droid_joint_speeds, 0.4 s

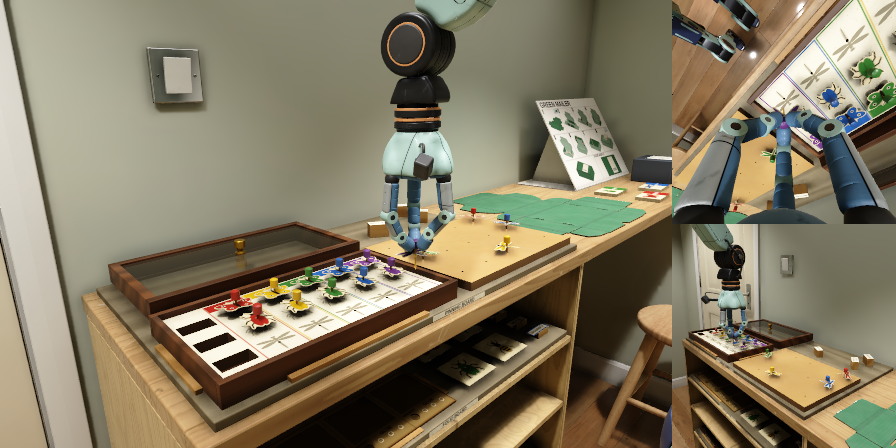R joints -13 7 122 -3 42 1, 358 85 98, 0 0 -100, 97 25 0, 5, tips 0 -10 146, 9 5 146, -9 5 146. Torso joints 247. Base. Camera -35 561 291, 74 -62 -27, -65 -76 -3

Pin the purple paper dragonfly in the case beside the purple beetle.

[-0.02, 0.03, 0.04, -0.01, -0.07, 0.03, 1.00, 0.000, 0.000, 0.000, 0.000, 0.000, 0.000, 0.000, 0.000, 0.000, 0.000, 0.000, 0.000, 0.000]
